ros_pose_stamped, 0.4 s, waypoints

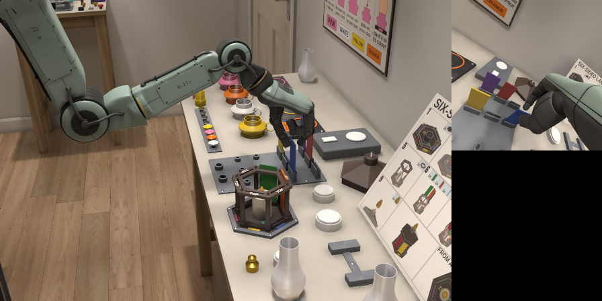R 641 -128 960, 6 -3 -100, 90 -43 7, 4, tips 20 39 149, 21 73 150, 8 53 89, -13 48 80. Base. Camera 20 -1108 1556, 36 80 -47, 90 -43 -3
pose: {position: {x: 0.6408, y: -0.1276, z: 0.9595}, orientation: {x: 0.844, y: 0.535, z: 0.017, w: 0.029}}
gripper: {position: 0.0044}
thumb: {thumb_x: 0.0197, thumb_y: 0.0394, thumb_z: 0.1486}
index: {index_x: 0.0211, index_y: 0.0731, index_z: 0.1499}
middle: {middle_x: 0.0084, middle_y: 0.0529, middle_z: 0.0890}
ring: {ring_x: -0.0134, ring_y: 0.0483, ring_z: 0.0798}
base: {forward: 0.0000, left: 0.0000, turn_left: 0.000}

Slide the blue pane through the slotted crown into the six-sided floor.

pose: {position: {x: 0.6411, y: -0.1277, z: 0.9601}, orientation: {x: 0.844, y: 0.535, z: 0.020, w: 0.030}}
gripper: {position: 0.0003}
thumb: {thumb_x: 0.0197, thumb_y: 0.0434, thumb_z: 0.1486}
index: {index_x: 0.0216, index_y: 0.0701, index_z: 0.1499}
middle: {middle_x: 0.0083, middle_y: 0.0527, middle_z: 0.0888}
ring: {ring_x: -0.0135, ring_y: 0.0486, ring_z: 0.0790}
